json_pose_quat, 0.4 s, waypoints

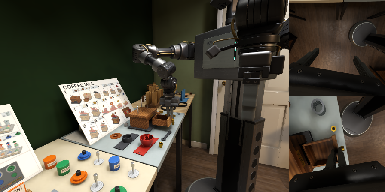R 336 -164 940, -8 -6 -99, -63 78 1, 8. L 460 309 1130, 0 0 -100, -91 -41 0, 110. Base. Camera 809 472 1227, -42 -89 -19, -90 44 -4
{"right": {"position": [0.336, -0.164, 0.940], "rotation": [0.048, 0.333, -0.941, 0.014], "gripper": 0.008}, "left": {"position": [0.460, 0.309, 1.130], "rotation": [0.001, -0.841, 0.541, 0.000], "gripper": 0.110}, "base": [0.000, 0.000, 0.000]}

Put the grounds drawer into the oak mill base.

{"right": {"position": [0.338, -0.168, 0.926], "rotation": [0.045, 0.329, -0.943, 0.016], "gripper": 0.000}, "left": {"position": [0.460, 0.310, 1.130]}}
